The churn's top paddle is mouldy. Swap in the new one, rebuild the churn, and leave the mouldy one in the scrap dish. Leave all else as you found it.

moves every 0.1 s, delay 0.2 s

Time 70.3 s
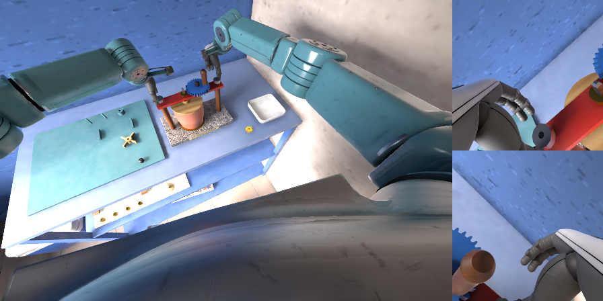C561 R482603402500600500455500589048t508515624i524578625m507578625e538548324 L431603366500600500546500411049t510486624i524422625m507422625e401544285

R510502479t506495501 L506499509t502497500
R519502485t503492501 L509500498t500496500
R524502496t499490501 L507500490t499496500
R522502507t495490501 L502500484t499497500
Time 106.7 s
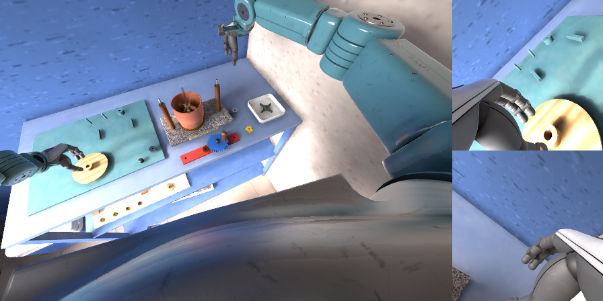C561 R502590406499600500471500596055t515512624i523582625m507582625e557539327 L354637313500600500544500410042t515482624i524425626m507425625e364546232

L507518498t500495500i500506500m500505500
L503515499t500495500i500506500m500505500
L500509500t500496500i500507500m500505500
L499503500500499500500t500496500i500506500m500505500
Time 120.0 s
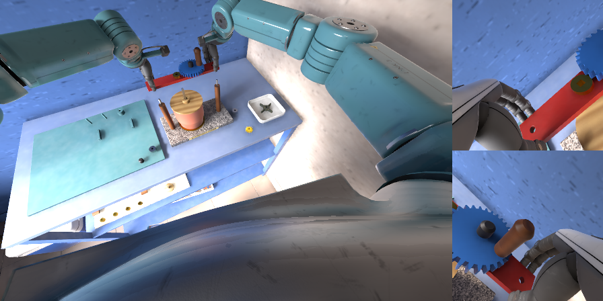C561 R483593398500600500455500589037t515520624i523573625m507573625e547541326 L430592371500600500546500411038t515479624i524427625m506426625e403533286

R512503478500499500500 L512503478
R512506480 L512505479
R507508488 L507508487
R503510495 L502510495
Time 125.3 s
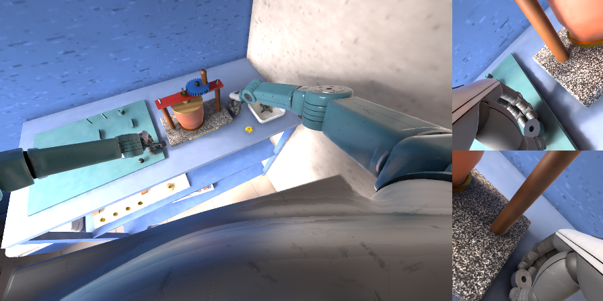C561 R508650392500600500455500589024t515526625i524565626m506564626e556569318 L416648334500600500546500411025t515475625i524435625m506434626e385559267

R500484500499498500500t501518495i499492498m500494497 L500485501500499500500t501488498e496490501
R500472500500495500500t501516495 L501475503500496500500t501488497i499504498m500505498e496485503
R499463500500493500500t501516496i499491498m500493497 L503468505500494500500t500488497i499505499m500506498e497484504
R498455500500492500500 L505461510500492500500t500487496i499506498m500507497e500482508
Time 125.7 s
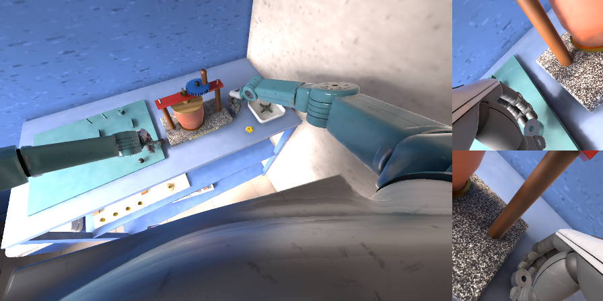C561 R508646392500600500454500589021t515528624i524565625m506564625e558567319 L416643334500600500547500412022t516472624i523435625m506435625e384557267

R496449501499491500500 L507456515500491500500t500486496i499507498m499508497e504480512
R495447501499490500500 L510455520500490500500t501485496m499509497e509481516
R492447502500490500500 L511456524500490500500e514482519
R488449502500490500500 L512458526500490500500e518483521
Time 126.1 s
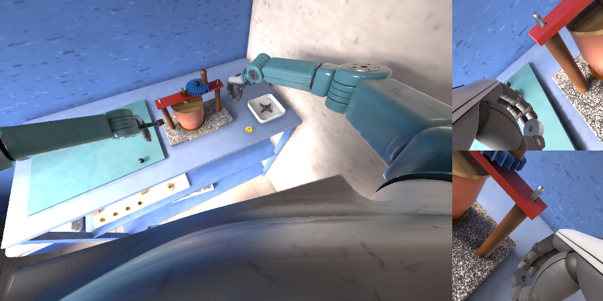C561 R507626393500600500443500582021t515528624i524564626m507564625e567558322 L418626339500600500557500418022t515472624i523436625m506435625e384550270

R483450503500490500500 L512459528500490500500e522483522
R475455505499490500500 L513461529500490500500e525484522
R469462507499490500500 L514463529500490500500e528485522
R468477506500491500500 L512468526500492501500
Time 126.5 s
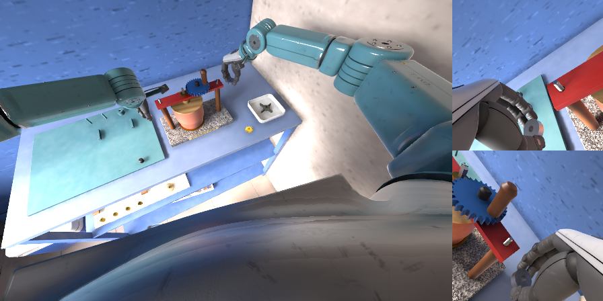C561 R501604394500600500431500573021t515528624i524564626m507564625e568548324 L423608351500600500569500428021t516472624i523436625m506436625e391542278

R472489506500493500500t503516495 L509475520500494501500
R484496503 L505486511500496500500
R494499501501499500500 L502495504
hold
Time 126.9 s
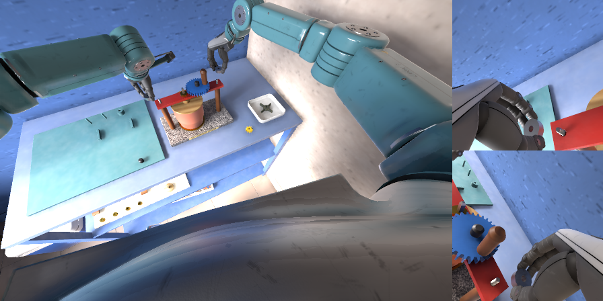C561 R488595396500600499423501564021t515528624i524564626m507564625e554543326 L428596360500600500577500436021t516472624i523436625m506436625e402537286

hold
R500504491 L509503504500500502500
R499507483499500501500 L517505507499500503500
R500509485 L517507506498500503500
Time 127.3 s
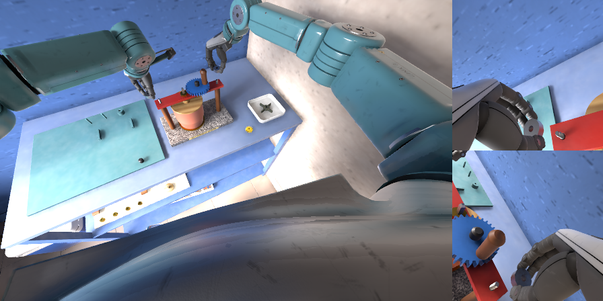C561 R488595396500600501423500564021t516528624i524565626m507564625e552543327 L428595361500600500577500437021t516472624i523436625m506436625e404536287

R500509492 L509509504
R499510497 L502510501
R499510499 L500510500
R500509500 L500510500
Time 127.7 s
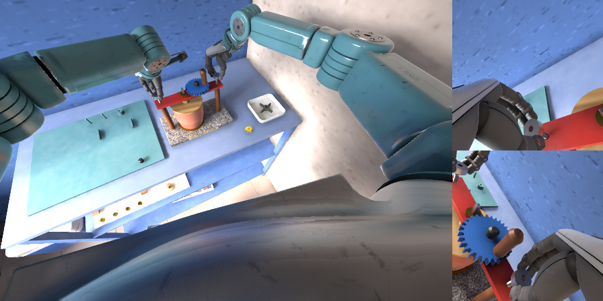C561 R487599391499600500423500564021t516528624i524565626m507564625e558545326 L434599363496600498577501437021t516472624i523436625m506436625e411538290

R501509500e497501501 L500510500
R500506500 L500506500
Lt500485496
hold
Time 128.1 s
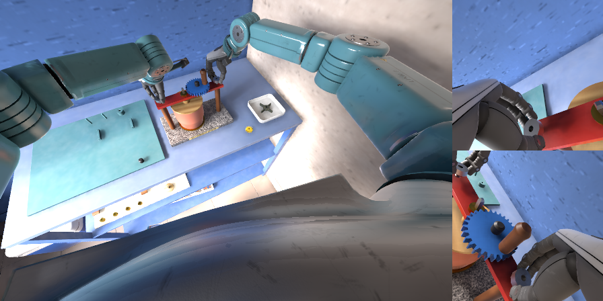C561 R487603391499600499423500564021t516528624i524565626m507564625e557547326 L434603363497600498577501437021t516472624i523436625m506436625e412541290

hold
R500501500499516500500t502522493i498487496m499490497e503500500 L500500500499516500500t501478493i499509497m500512495
R500501500499531499500t502525492i497485495m499489496e502506499 L500500500499532499500t501475492i499511497m500513495e472493489
R500501500500534499500t502518495i498490497m499492497e497511498 L500500500499534499500t501482495i499507498m500509496
R500501501500521500500t501505499i500497499m500498499 L500500500499520499500t500495499i500502500m500503499
